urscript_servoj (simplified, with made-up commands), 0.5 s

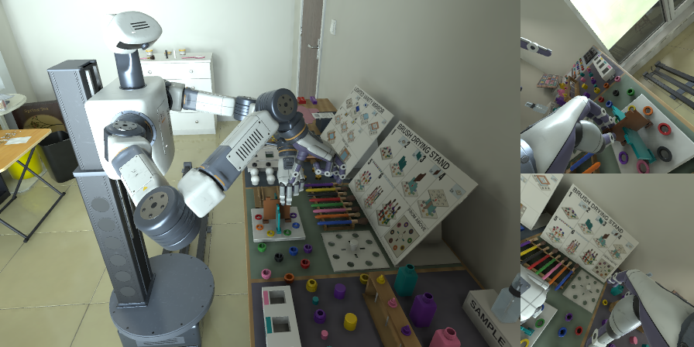R joints 78 64 -51 108 -110 89 -144, 556 -335 257, 0 0 -100, 100 0 0, 96, tips 15 -12 123, 24 105 124, 6 106 125, -10 40 66, -22 39 60. L joints 78 0 -79 75 88 -60 -24, 506 -200 98, 5 -3 -100, 5 100 -3, 0, tips 15 -37 125, 24 -53 125, 6 -52 126, -10 -43 56, -22 -42 51. Torso joints 580. Base. Camera 370 -1020 680, 6 86 -51, 100 -7 -1
right: servoj([1.3638, 1.1225, -0.8929, 1.8778, -1.9245, 1.5590, -2.5051])
right: rq_move(0)
right: set_thumb([0.015, -0.012, 0.123])
right: set_index([0.024, 0.105, 0.124])
right: set_middle([0.006, 0.106, 0.125])
right: set_ring([-0.010, 0.040, 0.066])
right: set_little([-0.022, 0.039, 0.060])
left: servoj([1.3653, 0.0055, -1.3780, 1.3103, 1.5295, -1.0517, -0.4131])
left: rq_move(255)
left: set_thumb([0.015, -0.037, 0.125])
left: set_index([0.024, -0.053, 0.125])
left: set_middle([0.006, -0.052, 0.126])
left: set_ring([-0.010, -0.043, 0.056])
left: set_little([-0.022, -0.042, 0.051])
set_torso([0.580])
set_base([0.000, 0.000, 0.0000])

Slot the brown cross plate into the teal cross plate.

right: set_middle([0.005, 0.106, 0.125])
right: set_ring([-0.010, 0.040, 0.067])
right: set_little([-0.021, 0.039, 0.060])
left: servoj([1.3623, -0.0022, -1.3818, 1.2921, 1.5285, -1.0560, -0.4126])
left: set_thumb([0.015, -0.053, 0.119])
left: set_index([0.022, -0.046, 0.122])
left: set_middle([0.006, -0.043, 0.121])
set_base([0.000, 0.000, 0.0001])
